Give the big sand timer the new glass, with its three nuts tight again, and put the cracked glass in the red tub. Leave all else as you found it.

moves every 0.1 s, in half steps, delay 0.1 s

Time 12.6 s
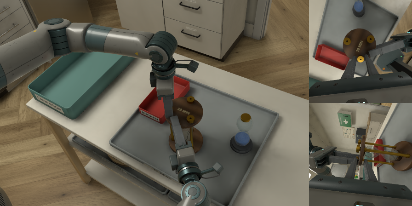C549 R498710410480500598499600500012e469714270 L494708419500600500500500400035e413644444

hold
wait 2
L499498497500502500481
hold
hold
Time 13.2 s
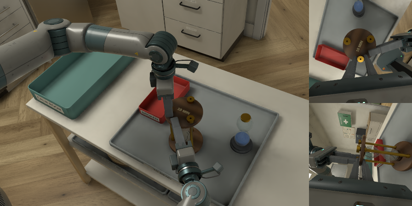C549 R498710410480500598500600500010e469714270 L494708419500600500500500400025e413644444

hold
L501498498502474501500
L501498498502430501500
L501498498500386500500
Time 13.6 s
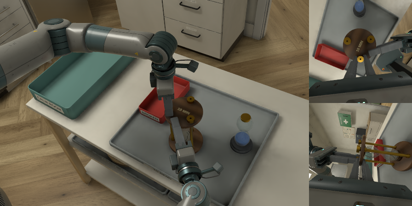C549 R498710410480500598500600500010e469714270 L494708419500600500506500400024e413644444

L501498498500362500500
L501498498500352500500
L499498497500348500500
L499498497502346501500e503532486
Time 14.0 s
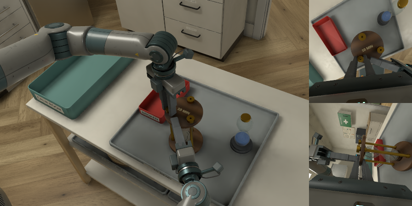C549 R498710410480500598500600500010e469714270 L494708419500600500571500430024e413647443

L499498497502346501500
L499498497502346501500
L499498497500346500500
L499498497500346500500e505536482
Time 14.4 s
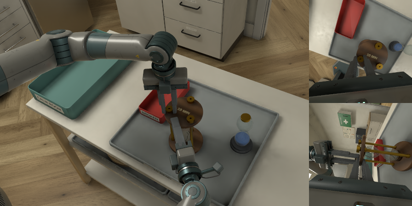C549 R498710410480500598500600500010e469714270 L494708419500600500600500507024e413652441

L499498497500346500500
L499498497500346500500
L499498497500346500500
L499498497500346500500e507540475
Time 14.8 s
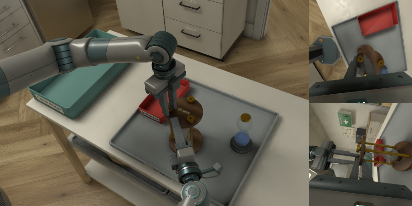C549 R498710410480500598500600500010e469714270 L494708419500600500561500579024e414657439

L499498497500346500500
L499496497500346500500
L499496497500346500500e510544468
L499496497500346500500
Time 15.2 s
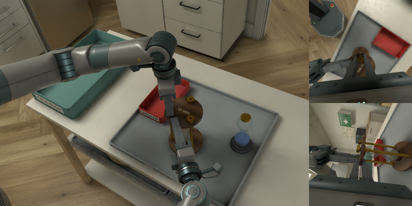C549 R498710410480500598500600500010e469714270 L494708419500600500481500598024e414663435

L499496497500346500500
L499496497500346500500e511534470
L499496497500346500500e510522480
L499496497502346501500e508508490
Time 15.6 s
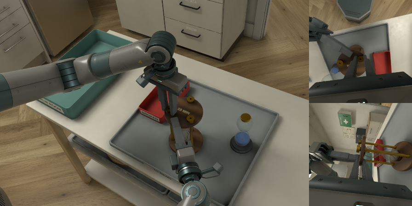C549 R498710410480500598500600500010e469714270 L494708419500600500414500551024e416670430

L499496497502346501500e506502496
L499496497500346500500e504498500
L499496497500346500500e504498500
L499496497500372500500e504498500
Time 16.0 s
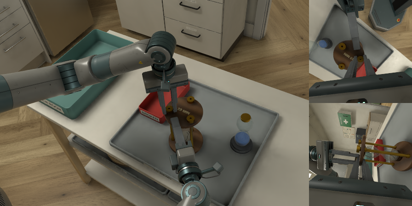C549 R498710410480500598500600500010e469714270 L494708419500600500405500469024e416672429

L499496497500418500500
L499496497500460500500
hold
hold
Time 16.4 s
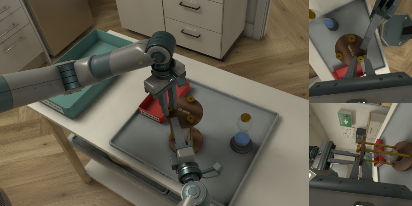C549 R498710410480500598500600500010e469714270 L494708419500600500428500430024e416672429

hold
hold
L499498497500500500511
hold
hold
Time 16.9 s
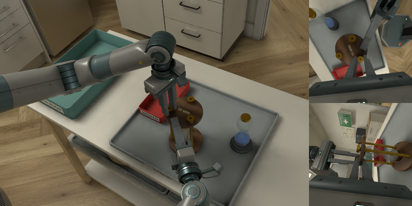C549 R498710410480500598500600500010e469714270 L494708419500600500429500430024e416672429

hold
L501498498500526500500e497468525
L501496496500570500500e490414560
L501496498500614500500e484364586
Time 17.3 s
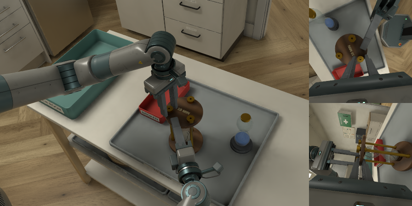C549 R498710410480500598500600500010e469714270 L494708419500600500427500432035e416671429

L498496499500638500500e488364577
L494498500499650502500
L494500500497654501500
L496498499497654501500
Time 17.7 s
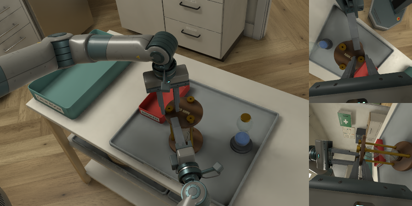C549 R498710410480500598500600500010e469714270 L495708419500600501400500492035e414652441

L499498497498654499500
L501496498500656500500
L499498497500656500500
L499498497500656500500
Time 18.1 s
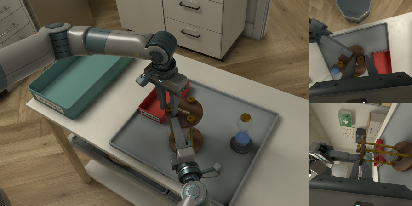C549 R498710410480500598500600500010e469714270 L494708419500600500428500570035e414646443

L499498497500656500500
L499498497500656500500
L501498498500656500500
L499498497500656500500
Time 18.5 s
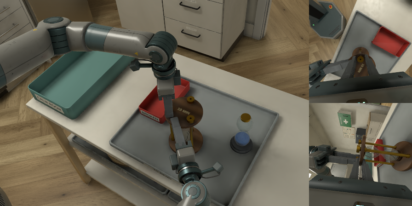C549 R498710410480500598500600500010e469714270 L494708419500600501506499600035e414642445

L501496498500656500500
L499496497500656500500
L499498497499656502500
L499498497499656502500
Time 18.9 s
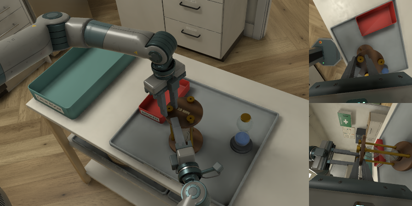C549 R498710410480500598500600500010e469714270 L494708419500600500579500561035e414639446

L499498497499656502500
L499498497500654500500
L501498498500654500500
L501498498500630500500
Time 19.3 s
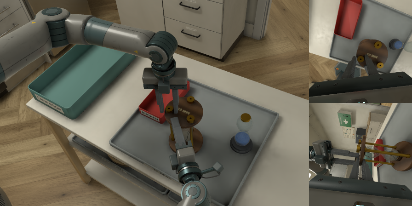C549 R498710410480500598500600500010e469714270 L494708419500600500598500480035e414636446

L499498497500586500500
L499496497500542500481
L499498497
hold
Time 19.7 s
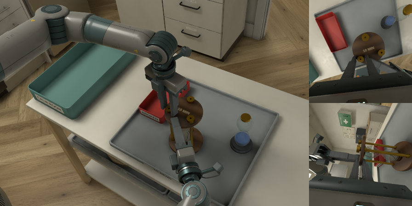C549 R498710410480500598500600500010e469714270 L494708419500600500572500430034e414634447

L499498497
L499498497500474500500
L499498497500428500500
L499498497500386500500
